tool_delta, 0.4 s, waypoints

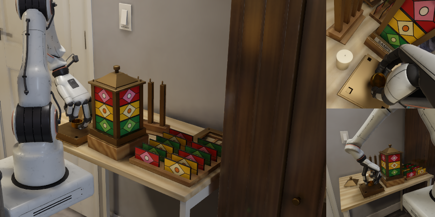R -327 788 1794, -11 99 10, 79 15 -59, 39, tips 21 36 176, 34 96 178, 9 97 178, -14 60 79, -31 59 72. Base. Camera 850, 1 38 93, 100 -1 0

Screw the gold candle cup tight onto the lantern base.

R499500500500513594485t502530491i498485496m499483494r500500500l501500500 B500500500
